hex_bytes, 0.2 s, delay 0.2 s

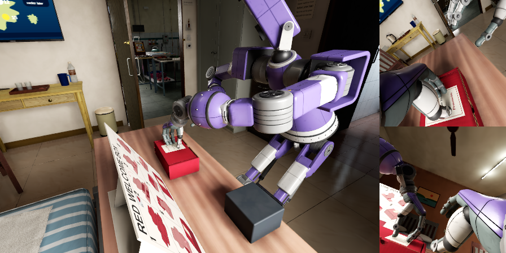R -11 357 844, -67 42 -61, -43 -89 -14, 60, tips 15 9 124, 22 84 125, 4 85 125, -12 85 122. L -73 417 714, 0 100 -1, 61 -1 -79, 28, tips 15 -25 125, 21 -68 125, 4 -67 125, -12 -69 122. Base. Camera 1254, -1 43 90, 100 2 0

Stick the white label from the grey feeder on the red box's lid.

80080080080080080060E80080080080080080080080080080080080081F805766800800800B63800800800800800800800800800800800800800800800
